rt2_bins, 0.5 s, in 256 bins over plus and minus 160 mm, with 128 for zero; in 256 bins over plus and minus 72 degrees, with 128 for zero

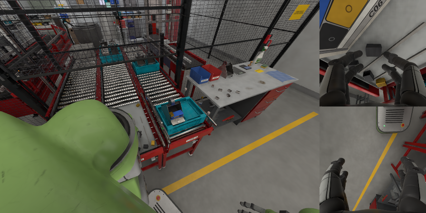R 354 -292 203, 0 0 -100, 0 100 0, 126, tips 18 -74 147, 18 74 147, -18 74 147, -18 -74 147. L 271 495 42, 5 -17 -98, 95 30 -1, 48, tips 18 32 146, 18 -32 147, -18 -31 146, -18 32 146. Base. Head 43 46. Camera 91 56 883, 51 48 -72, 68 -73 0

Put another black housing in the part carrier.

0 128 128 128 128 128 128 0 128 128 128 128 128 128 128 128 128 128 128 128 128 128 118 128 128 128 174 128 124 128 128 133 127 128 132 128 128 124 127 128 128 128 128 128
